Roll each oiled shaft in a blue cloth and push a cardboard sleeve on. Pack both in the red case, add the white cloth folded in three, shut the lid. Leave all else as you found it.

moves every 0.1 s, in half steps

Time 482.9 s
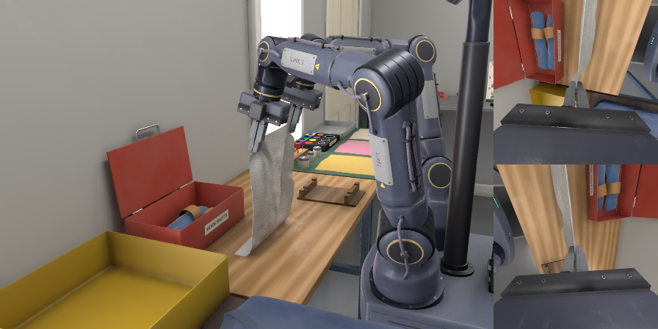C516 R523572567476596513414472544002e612523581 L498571516476596512586527456002e554525445

R523522488497500495500 L523522488498500496500
R522522491 L521522489498500496500
R520522492498500496500 L519522490497500495500
R519522490498500496500 L522522491497500495500
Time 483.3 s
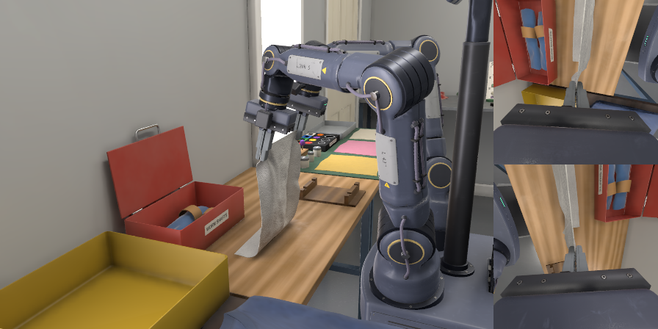C516 R528576565478597512414475544002e615522582 L502576514479597510587524456002e558524443

R521522489497500495500 L521522489498500496500
R522522491497500495500 L519522490498500496500
R519522493 L518522491497500495500
R511522494498500496500 L512522494
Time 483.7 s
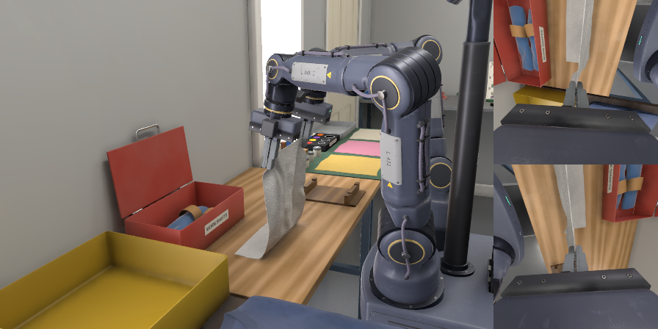C516 R531581563481598510413478544002e616522582 L506581512482598509587520456002e560524442

R507520496498500496500 L509520495498500496500
R504520498498500496500 L504518498498500496500
R501518502498500496500 L500518500498500496500
R497518504498500496500 L495518503498500496500
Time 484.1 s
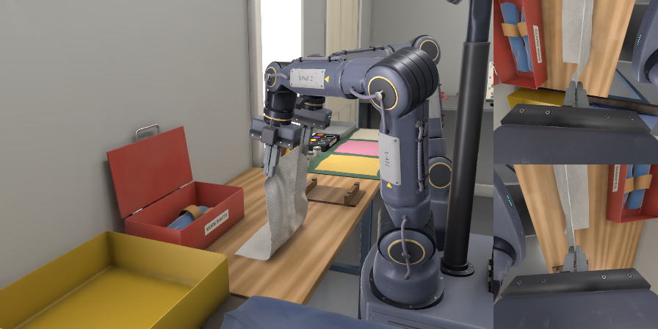C516 R531586563484598509412482545002e615523582 L506585512484598508588518455002e559524443

R493518504 L493518504
R488520506499500498500 L488520506499500498500
R484522508499500498500 L484522508
R483522511 L483522511499500498500
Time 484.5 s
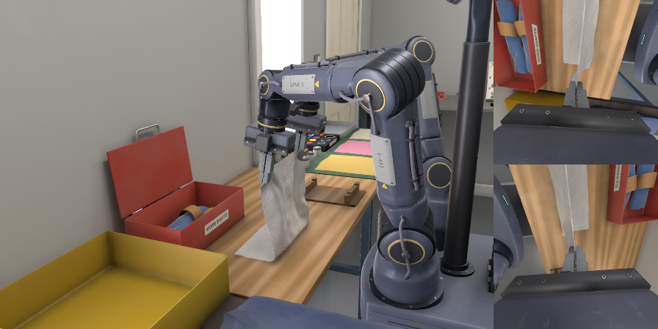C516 R528590565486599508412483545002e612523582 L502590514485599507588516455002e555525444

R483522511499500498500 L482520509
R481522512 L482520509499500498500
R481520510499500498500 L481522510
R481520510 L481522510
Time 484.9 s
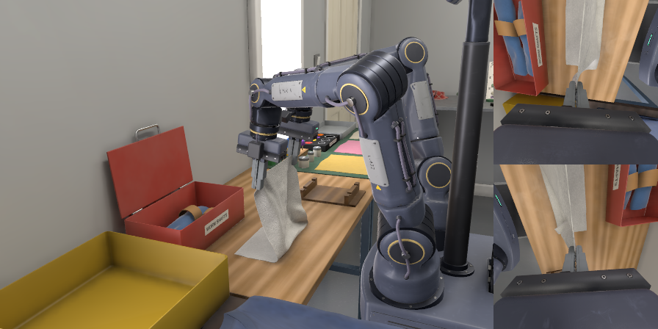C516 R524594567487599508412485545002e607524582 L499594516486599506588515455002e548526446

R481520510 L482522509499500498500
R485520510497500499500 L484518508
R487518509 L486516507
R489512506 L490512507
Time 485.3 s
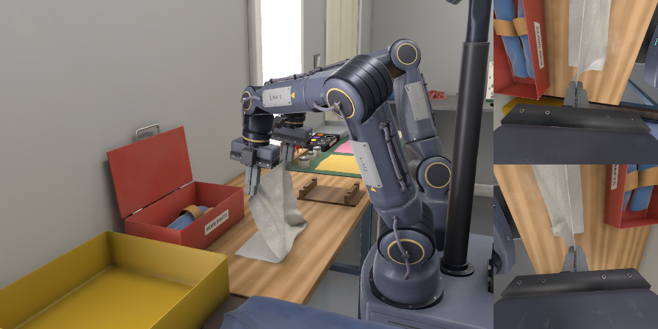C516 R520599569487599506412486545002e602525583 L494599518487599506588514455002e543527449

R495506503 L496506505
L498502501
hold
hold
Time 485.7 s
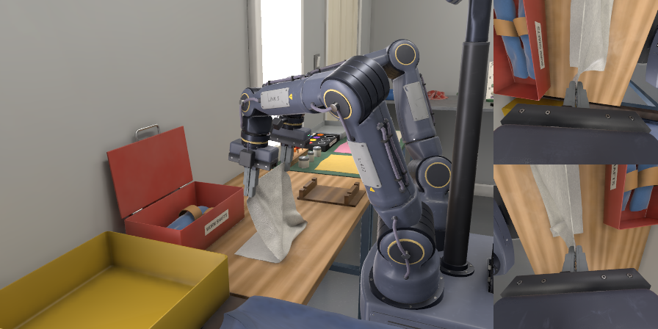C516 R519600569487599507412486545002e601525583 L494600518487599506588514455002e542528449

hold
hold
hold
L502498499
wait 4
R499500503 L498500501
R496500505 L495500503
R490500507 L489500506
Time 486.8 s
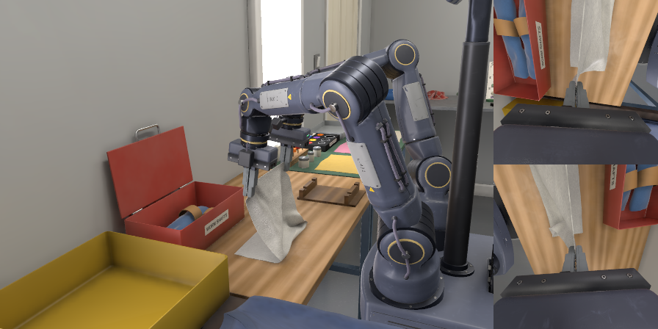C516 R519600570487599507412486545002e601525583 L493600518487599506588514455002e541528449

R484500508 L486498507
R482500509 L482498509
R483500511 L481500510
R483498511 L482500509
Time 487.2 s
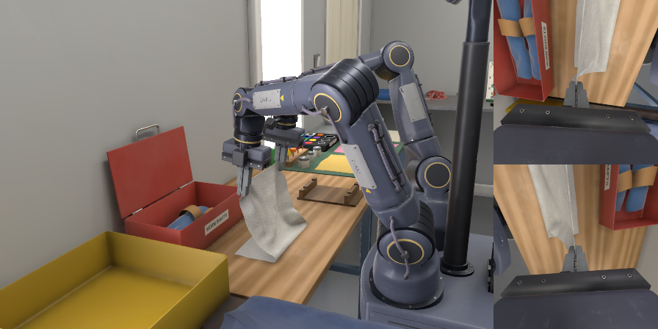C516 R515600572487599507412486545002e597526583 L489600520487599506588514455002e538529451

R481498510 L482500509
R482500509 L482500509
R482500509 L482500509
R483500511 L482498509
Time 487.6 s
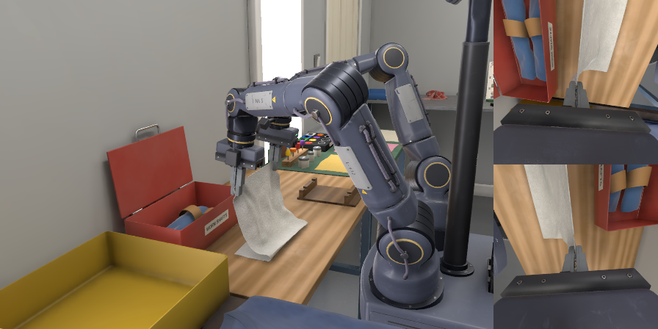C516 R511600574488599507412486545002e594527583 L485600522487599506588514455002e534530453

R483498511 L482498509
R483500511 L482500509
R484500508 L484500508e477514508
R488500506 L488500506e480512506
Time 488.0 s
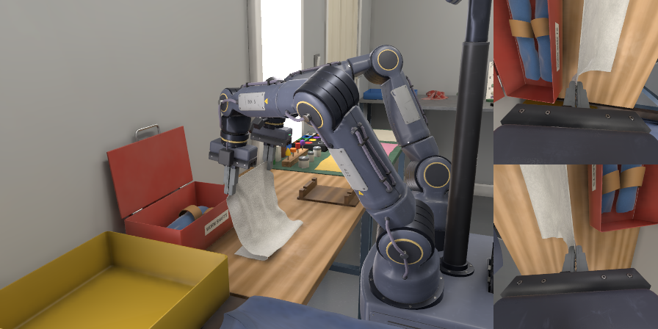C516 R507600576487599507412486545002e590529584 L481600524487599506588514455002e530532455

R493498504 L491498505
R499498503
hold
hold
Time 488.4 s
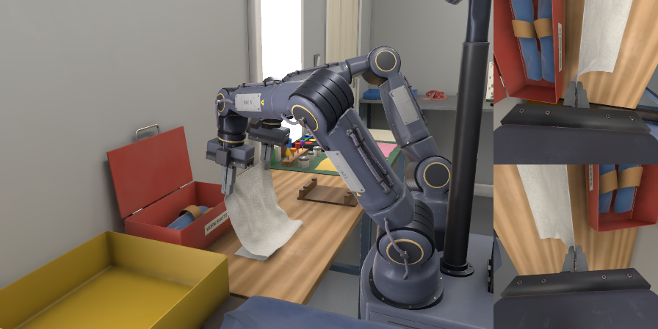C516 R505600577487599507412486545002e589529584 L479600525487599506588514455002e529533456

R502498499
hold
hold
hold
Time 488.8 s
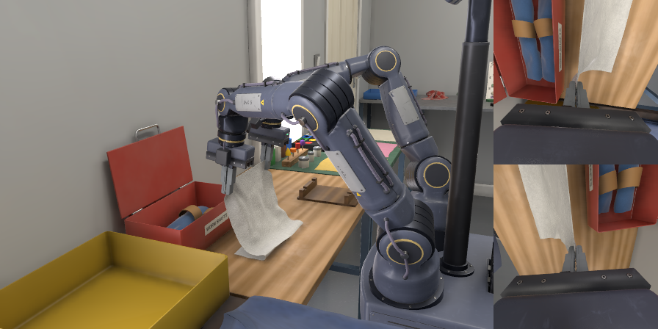C516 R505600576487599507412486545002e589529584 L479600525487599506588514455002e529533456

R502498499
hold
R502500499
hold
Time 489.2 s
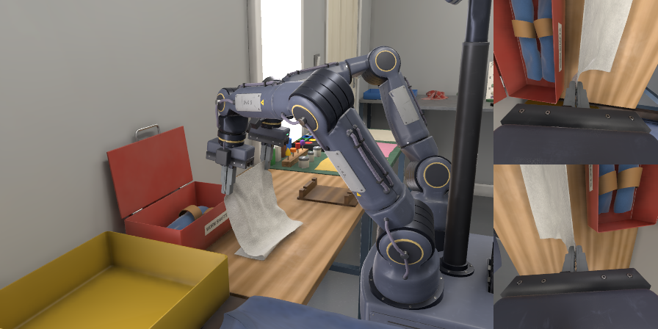C516 R505600576487599507412486545002e589529584 L479600525487599506588514455002e529533456

hold
hold
hold
hold
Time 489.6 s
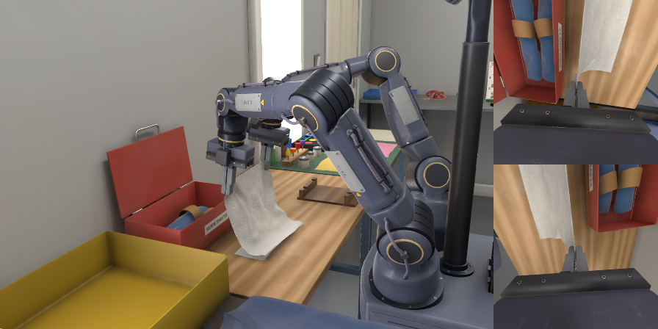C516 R505601576487599507412486545002e589529584 L479600525487599506588514455002e529533456

hold
hold
hold
hold
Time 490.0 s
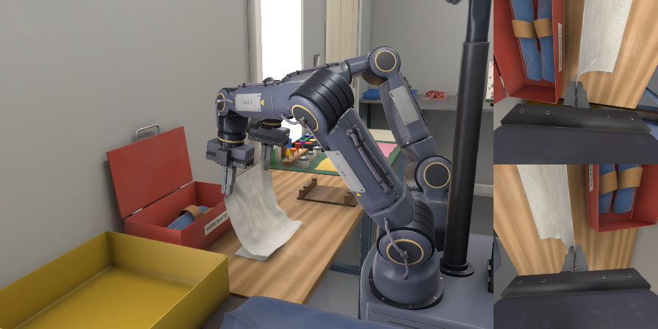C516 R505600576487599507412486545002e589529584 L479600525487599506588514455002e529533456

R504494498 L505496497499500498500
R509490495 L509492495
R516486492499500498500 L516484492
R522480491 L522480491499500498500
